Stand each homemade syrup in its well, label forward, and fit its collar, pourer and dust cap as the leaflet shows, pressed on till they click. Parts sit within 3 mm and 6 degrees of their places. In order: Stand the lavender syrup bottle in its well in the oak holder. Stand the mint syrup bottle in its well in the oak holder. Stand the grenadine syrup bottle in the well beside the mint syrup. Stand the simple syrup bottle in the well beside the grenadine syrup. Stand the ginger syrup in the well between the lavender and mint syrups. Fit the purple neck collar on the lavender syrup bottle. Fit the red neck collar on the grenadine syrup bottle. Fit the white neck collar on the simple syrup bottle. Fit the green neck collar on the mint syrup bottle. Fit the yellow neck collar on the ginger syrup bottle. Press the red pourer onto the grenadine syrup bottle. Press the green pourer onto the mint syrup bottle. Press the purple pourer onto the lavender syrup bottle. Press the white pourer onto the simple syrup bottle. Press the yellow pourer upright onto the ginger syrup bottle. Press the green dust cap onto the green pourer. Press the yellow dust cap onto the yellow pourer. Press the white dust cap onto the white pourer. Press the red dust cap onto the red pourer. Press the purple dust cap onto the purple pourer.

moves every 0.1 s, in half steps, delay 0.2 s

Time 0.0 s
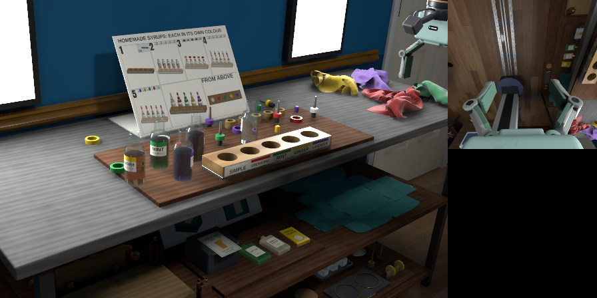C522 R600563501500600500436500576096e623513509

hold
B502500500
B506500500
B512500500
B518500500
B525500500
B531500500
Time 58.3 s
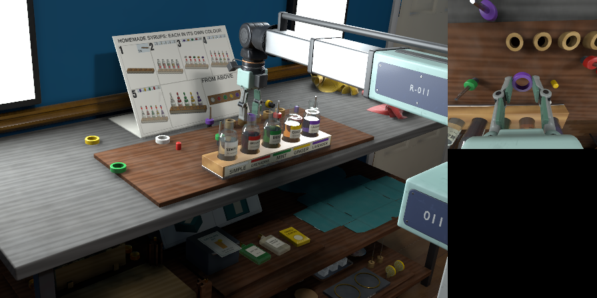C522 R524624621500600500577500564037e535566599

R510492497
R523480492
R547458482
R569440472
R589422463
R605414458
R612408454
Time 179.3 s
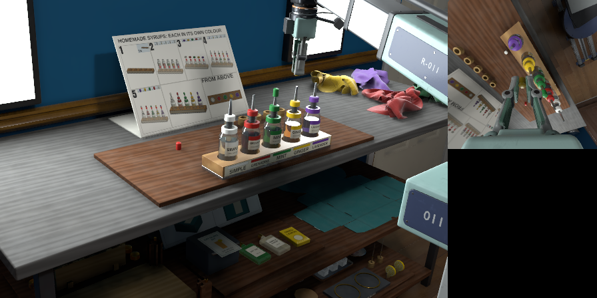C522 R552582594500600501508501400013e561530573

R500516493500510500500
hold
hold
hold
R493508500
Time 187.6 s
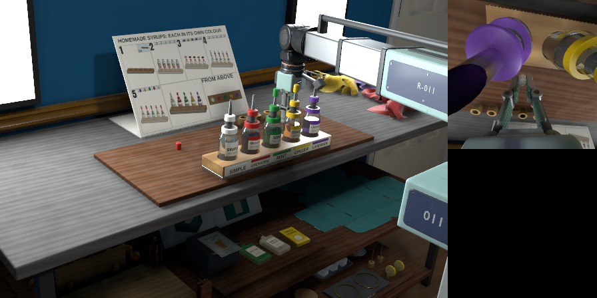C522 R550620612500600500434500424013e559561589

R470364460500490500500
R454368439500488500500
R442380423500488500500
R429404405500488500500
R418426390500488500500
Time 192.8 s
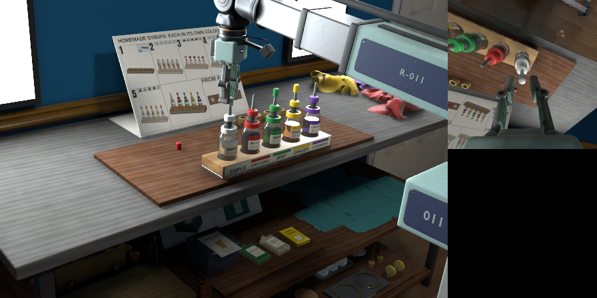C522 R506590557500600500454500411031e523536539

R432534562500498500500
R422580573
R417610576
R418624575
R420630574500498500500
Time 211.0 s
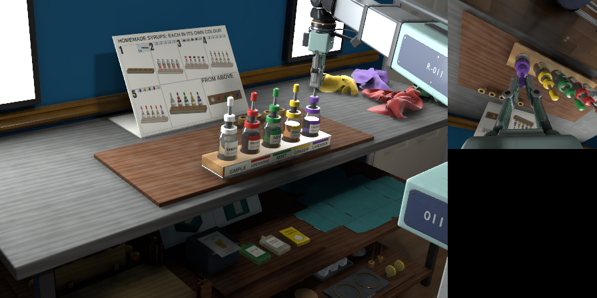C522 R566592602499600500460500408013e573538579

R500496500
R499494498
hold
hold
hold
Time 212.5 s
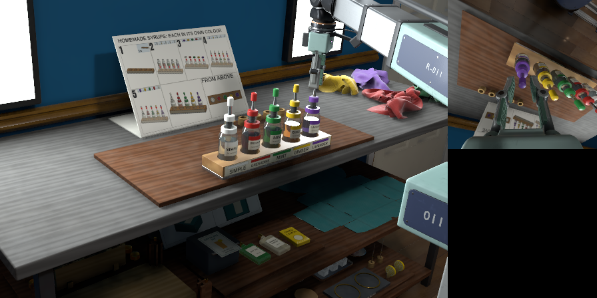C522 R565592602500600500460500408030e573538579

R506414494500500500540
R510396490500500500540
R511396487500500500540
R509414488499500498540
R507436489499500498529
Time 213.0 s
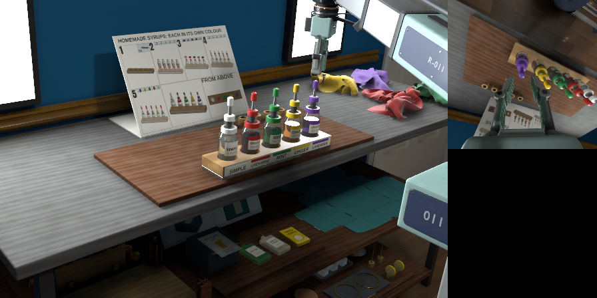C522 R566580602500600500460500408044e574528578

R506458494
R504474495
hold
hold
R500498500
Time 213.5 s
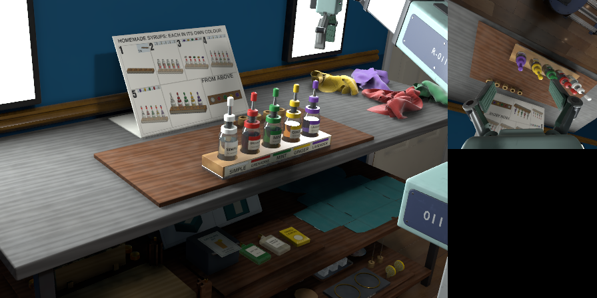C522 R568567600500600500460500408096e575516577

hold
hold
hold
hold
hold
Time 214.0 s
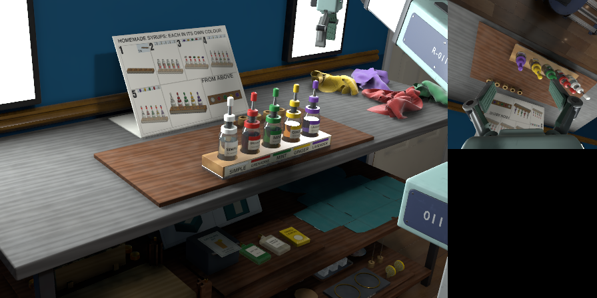C522 R568566599500600500460500408096e575516577

hold
hold
hold
hold
hold
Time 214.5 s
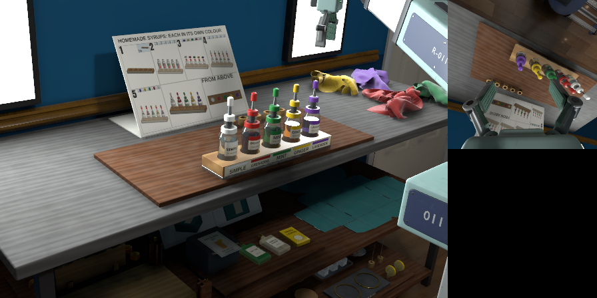C522 R568566599500600500460500408096e575516577

done
